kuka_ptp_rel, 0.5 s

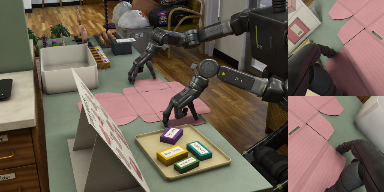R joints 71 36 -54 88 46 -78 34, 635 -200 16, -4 -1 -100, 99 10 -4, 96, tips 15 -12 123, 23 106 124, 7 108 125, -10 40 66, -22 39 60. L joints 68 44 -49 91 49 -77 32, 620 271 17, -4 0 -100, -100 4 4, 96, tips 15 12 123, 23 -106 124, 7 -108 125, -10 -40 66, -22 -39 60. Torso joints 183. Base. Camera 1069 1411 636, -24 -89 -39, -96 27 -3

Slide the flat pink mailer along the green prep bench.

R: PTP_REL {A1 -5.75, A2 9.22, A3 2.46, A4 15.86, A5 0.88, A6 -3.52, A7 6.54}
R: SET_index({index_x 1.2, index_y 0.5, index_z -0.2})
R: SET_middle({middle_x -0.6, middle_y -0.6, middle_z -0.8})
L: PTP_REL {A1 -3.56, A2 4.89, A3 -0.47, A4 13.79, A5 -0.15, A6 -2.78, A7 7.73}
L: SET_index({index_x 0.7, index_y 0.4, index_z -0.2})
L: SET_middle({middle_x -0.4, middle_y 2.4, middle_z 0.1})
